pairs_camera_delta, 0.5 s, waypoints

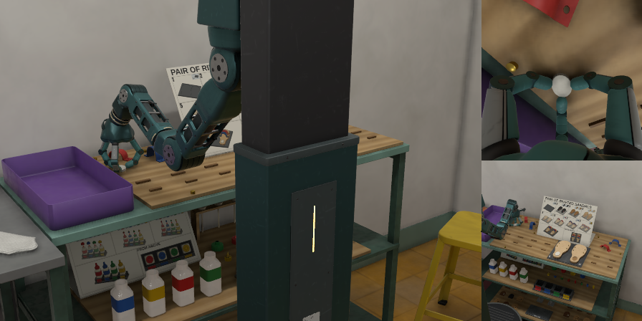R -357 28 1868, 1 95 32, 86 15 -49, 32, tips 0 -25 136, 21 12 136, -20 12 135. Base. Camera 636, -1 -95 -32

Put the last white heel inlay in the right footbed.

position x=-1 y=-28 z=-16 rotation rx=+0.2 ry=-2.3 rz=-0.1 grip=-15 thumb thumb_x=+0 thumb_y=+4 thumb_z=-2 index index_x=-2 index_y=-2 index_z=-1 middle middle_x=+1 middle_y=-1 middle_z=+0 | base forward=+0 left=+0 turn_left=+0.0
